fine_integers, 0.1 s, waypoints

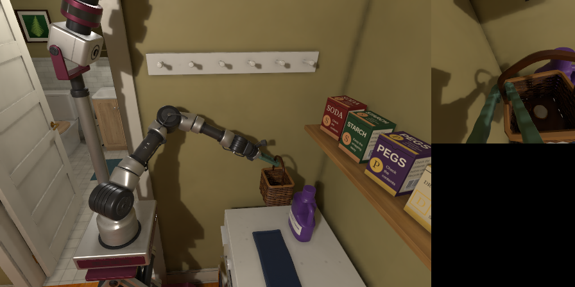R 775 291 325, 81 16 -56, 11 -99 -11, 6. Camera 371 -710 1048, 8 86 -51, 100 -9 0
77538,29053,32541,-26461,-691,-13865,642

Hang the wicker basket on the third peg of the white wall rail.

77445,29002,35898,-26542,-639,-13844,0
